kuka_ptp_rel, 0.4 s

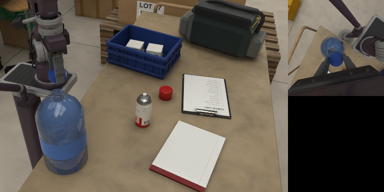R joints 46 -9 6 117 1 72 -85, 242 -171 371, 0 0 -100, -70 72 0, 49. Camera 657 -841 905, -16 77 -62, 96 26 6

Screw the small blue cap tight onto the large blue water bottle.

PTP_REL {A1 0.49, A2 4.45, A3 -1.61, A4 2.61, A5 -0.37, A6 -6.75, A7 -1.99}
GRIP(40.1)
